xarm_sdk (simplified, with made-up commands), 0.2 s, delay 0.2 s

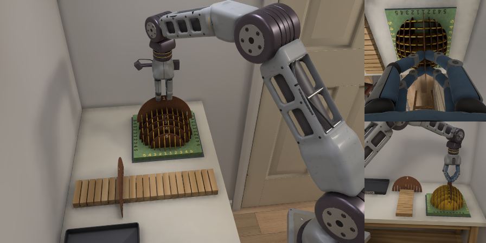R 844 -387 171, 2 -1 -100, 34 -94 2, 0, tips 18 -7 146, 18 6 146, -18 6 146, -18 -7 146. Base. Camera 566 536 854, 17 -75 -64, -97 -23 0
arm.set_servo_cartesian([844.2, -386.5, 171.3, 179.1, -0.6, 20.0])
arm.set_gripper_position(0)
arm.move_thumb(18.4, -6.8, 145.8)
arm.move_index(18.4, 6.0, 145.6)
arm.move_middle(-18.4, 6.0, 145.6)
arm.move_ring(-18.4, -6.7, 145.8)
base.move(0.0, 0.0, 0.0)

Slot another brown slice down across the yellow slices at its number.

arm.set_servo_cartesian([844.0, -386.4, 137.6, 178.8, -0.6, 20.0])
arm.move_thumb(18.4, 2.3, 141.3)
arm.move_index(18.4, -7.9, 138.4)
arm.move_middle(-18.4, -8.4, 138.5)
arm.move_ring(-18.4, 8.4, 138.6)
base.move(0.1, 0.0, 0.0)
